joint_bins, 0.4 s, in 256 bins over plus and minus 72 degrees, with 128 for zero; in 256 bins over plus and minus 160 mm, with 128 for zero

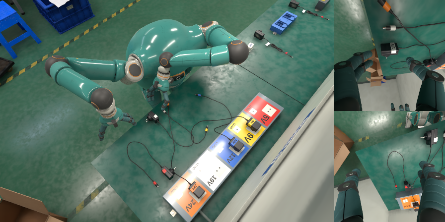R joints 84 133 -34 117 -52 98 113, 336 -419 1001, 0 0 -100, 0 100 0, 126, tips 0 -75 146, 12 74 147, -12 74 147. L joints 149 21 -78 125 -99 68 155, 249 -187 896, 24 -42 -87, 96 22 16, 75, tips 0 46 145, 12 -45 146, -12 -45 146. Torso joints 321. Base. Camera 801 -425 1841, -44 24 -86, 51 86 -3

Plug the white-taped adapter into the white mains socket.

128 128 128 128 128 128 128 255 128 128 128 128 128 128 128 128 128 126 126 125 125 125 127 127 151 128 128 128 128 128 128 128 128 128 128 128 128 128
